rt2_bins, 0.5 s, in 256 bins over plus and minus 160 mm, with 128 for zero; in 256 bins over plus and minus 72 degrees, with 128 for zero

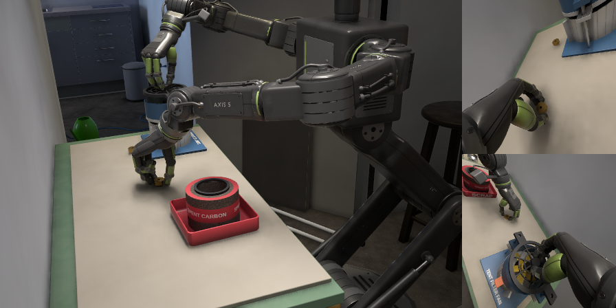R 479 -152 184, 0 4 -100, 82 56 3, 14, tips 15 31 124, 24 61 125, 6 59 125, -10 43 56, -22 42 51. L 552 104 26, 0 -1 -100, -71 70 -1, 24, tips 15 -27 124, 24 -66 125, 6 -66 125, -10 -40 66, -21 -39 60. Base. Camera 672 1103 486, -26 -89 -38, -95 30 -4

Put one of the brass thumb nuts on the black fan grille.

0 128 128 125 128 128 128 254 128 128 128 128 128 128 128 128 128 128 128 128 128 128 128 128 128 129 128 128 128 244 129 116 124 127 133 127 128 133 126 128 128 126 128 127 126 128 128 128
